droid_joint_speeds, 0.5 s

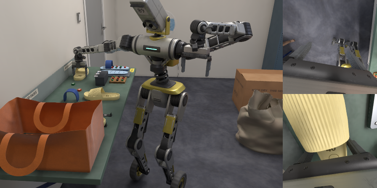R joints 120 124 -112 46 -104 81 -102, -17 -758 819, 0 0 -100, -47 88 0, 94. L joints 8 115 14 119 123 -96 33, 300 350 1123, 0 0 -100, 0 -100 0, 110. Torso joints 404. Base. Camera 1418 753 1486, -78 -49 -38, -53 85 0

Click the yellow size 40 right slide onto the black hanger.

[-0.16, 0.01, 0.16, 0.12, 0.03, 0.09, 0.06, 0.63, 0.01, -0.01, -0.01, 0.00, 0.00, 0.00, 0.00, 0.00, 0.000, 0.000, 0.000, 0.000]
